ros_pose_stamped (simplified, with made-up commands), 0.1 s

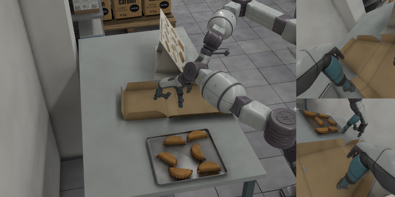R 679 -219 85, 0 1 -100, 90 45 1, 72, tips 21 -4 154, 21 121 155, 9 54 93. L 867 -85 118, 9 -5 -99, -84 53 -11, 75, tips 21 7 153, 22 -123 155, 8 -54 93. Base. Camera 1153 1310 1195, -11 -79 -60, -98 17 -5
right_pose: {position: {x: 0.6791, y: -0.2194, z: 0.0852}, orientation: {x: -0.527, y: -0.850, z: -0.006, w: 0.001}}
right_gripper: {position: 0.0717}
right_thumb: {thumb_x: 0.0213, thumb_y: -0.0044, thumb_z: 0.1536}
right_index: {index_x: 0.0210, index_y: 0.1210, index_z: 0.1548}
right_middle: {middle_x: 0.0086, middle_y: 0.0543, middle_z: 0.0931}
left_pose: {position: {x: 0.8666, y: -0.0847, z: 0.1182}, orientation: {x: -0.480, y: 0.876, z: -0.044, w: 0.029}}
left_gripper: {position: 0.0753}
left_thumb: {thumb_x: 0.0212, thumb_y: 0.0072, thumb_z: 0.1529}
left_index: {index_x: 0.0215, index_y: -0.1229, index_z: 0.1546}
left_middle: {middle_x: 0.0082, middle_y: -0.0543, middle_z: 0.0934}
base: {forward: 0.0000, left: 0.0000, turn_left: 0.000}

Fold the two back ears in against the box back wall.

right_pose: {position: {x: 0.6798, y: -0.2193, z: 0.0868}, orientation: {x: -0.527, y: -0.850, z: -0.005, w: 0.002}}
right_gripper: {position: 0.0718}
right_thumb: {thumb_x: 0.0210, thumb_y: -0.0043, thumb_z: 0.1536}
right_index: {index_x: 0.0211, index_y: 0.1208, index_z: 0.1548}
right_middle: {middle_x: 0.0087, middle_y: 0.0543, middle_z: 0.0933}
left_pose: {position: {x: 0.8672, y: -0.0842, z: 0.1185}, orientation: {x: -0.480, y: 0.875, z: -0.044, w: 0.029}}
left_gripper: {position: 0.0757}
left_thumb: {thumb_x: 0.0214, thumb_y: 0.0073, thumb_z: 0.1529}
left_index: {index_x: 0.0215, index_y: -0.1228, index_z: 0.1546}
left_middle: {middle_x: 0.0082, middle_y: -0.0544, middle_z: 0.0934}
